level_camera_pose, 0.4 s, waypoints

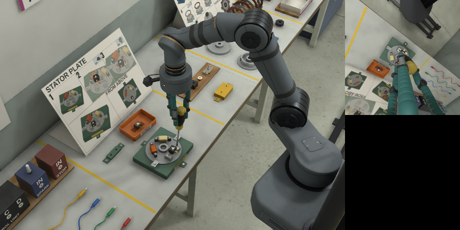R 25 1064 976, 5 100 -6, 70 -7 -71, 38. Base. Camera 1274, 0 73 68, 100 -1 0
R506766494505600494570493429038 B500500500

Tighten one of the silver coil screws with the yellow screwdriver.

R506766494507600501599493511022
